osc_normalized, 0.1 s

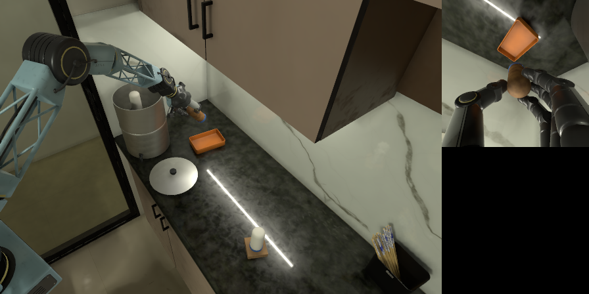R 1007 111 257, 55 -11 -83, -7 98 -18, 42, tips 0 -26 175, 30 21 177, 0 39 178, -30 16 176. Camera 161 -621 1141, 58 39 -72, 56 -83 1

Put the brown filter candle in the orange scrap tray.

[0.055, -0.055, -0.132, 0.043, -0.072, -0.079, 0.64, 0.000, 0.000, 0.000, 0.000, 0.000, 0.000, 0.000, 0.000, 0.000, 0.000, 0.000, 0.000]
